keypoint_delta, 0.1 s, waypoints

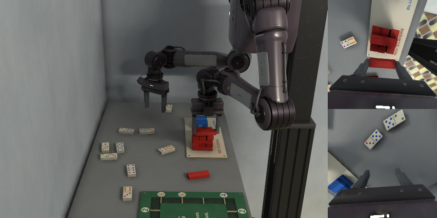R -35 737 1651, 0 100 0, -83 0 56, 75. L 155 709 1381, 0 100 0, 100 0 8, 74. Base. Camera 813, 0 41 91, 100 0 0

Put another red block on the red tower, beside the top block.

R501500500500500500500499500 L494497528492500493510501511 B500500500
